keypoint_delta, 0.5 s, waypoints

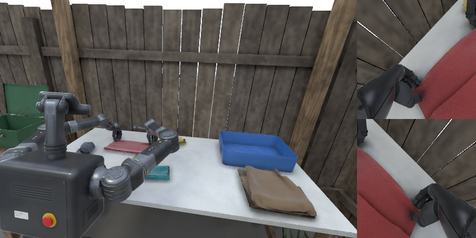R -193 625 1117, 0 100 0, -3 0 100, 17, tips 15 28 124, 21 62 125, 4 58 126, -12 60 122, -28 61 109. L -462 625 1164, 0 100 0, -37 0 -93, 19, tips 14 -28 124, 21 -64 126, 4 -60 126, -13 -63 121, -28 -62 109. Base. Camera 641, 1 35 94, 100 -4 0

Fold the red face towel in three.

R500504492500500517501500484t500509501i500491500m500489500r500488500l500491500 L497504494506501516492501482t500492500i500511499m500510500r500508500l501510500 B500500500
